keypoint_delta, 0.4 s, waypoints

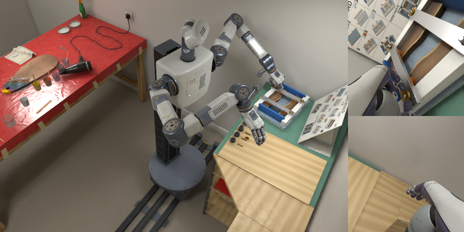R 368 1074 869, 0 100 0, 68 0 -73, 96, tips 15 -12 123, 21 106 124, 4 106 125, -13 107 122, -28 104 102. L 706 1382 1527, 18 95 25, -73 -4 68, 9, tips 17 -30 106, 18 -63 107, 6 -45 63, -10 -43 56, -22 -42 51. Base. Camera 2296, 1 74 67, 100 -1 0

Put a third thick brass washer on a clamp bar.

R500500500 L499497500492499509510500492t499509501i499491500m500501504r500501503l500502502 B500500500
